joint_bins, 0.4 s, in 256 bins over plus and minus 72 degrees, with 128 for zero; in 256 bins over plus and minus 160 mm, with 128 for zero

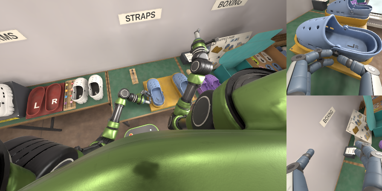R joints 32 0 139 25 -42 112, 524 -501 1220, 66 -70 -26, -69 -43 -58, 105, tips 0 -62 145, 12 60 147, -12 60 147. L joints -29 -4 101 63 -92 28, 387 -148 879, 27 -79 -55, -95 -30 -5, 8, tips 0 15 129, 12 -13 131, -12 -8 130. Torso joints 638. Base. Camera 90 -16 1620, 39 -10 -92, -25 -97 0

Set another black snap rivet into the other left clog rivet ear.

128 128 128 128 128 128 213 128 128 128 128 128 128 128 128 128 126 129 127 128 130 129 12 128 128 128 128 128 128 128 128 128 128 128 128 128
